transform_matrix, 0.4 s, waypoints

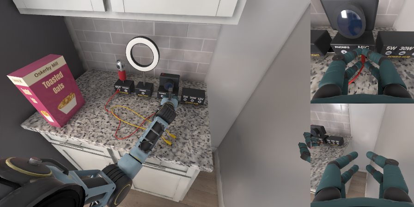R 497 -284 221, 89 31 -32, 35 -93 7, 18, tips 19 -17 131, 19 17 131, -19 17 131, -19 -17 131. L 677 199 59, 90 21 -39, 22 -97 0, 0, tips 18 5 131, 19 -7 132, -19 -6 131, -19 12 131. Base. Camera 127 34 554, 66 32 -68, 43 -90 0
right matrix: 0.277 0.354 0.893 0.497 0.179 -0.933 0.314 -0.284 0.944 0.073 -0.322 0.221; gripper: 0.018; thumb: 0.019 -0.017 0.131; index: 0.019 0.017 0.131; middle: -0.019 0.017 0.131; ring: -0.019 -0.017 0.131
left matrix: 0.383 0.225 0.896 0.677 0.088 -0.974 0.207 0.199 0.920 0.000 -0.393 0.059; gripper: 0.000; thumb: 0.018 0.005 0.131; index: 0.019 -0.007 0.132; middle: -0.019 -0.006 0.131; ring: -0.019 0.012 0.131
base: 0.000 0.000 0.000

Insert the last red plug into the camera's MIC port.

right matrix: 0.277 0.354 0.893 0.497 0.180 -0.932 0.313 -0.283 0.944 0.074 -0.322 0.221
left matrix: 0.393 0.219 0.893 0.683 0.083 -0.976 0.203 0.200 0.916 -0.006 -0.401 0.060; thumb: 0.018 0.002 0.130; index: 0.019 0.000 0.129; middle: -0.019 -0.002 0.129; ring: -0.019 0.005 0.129
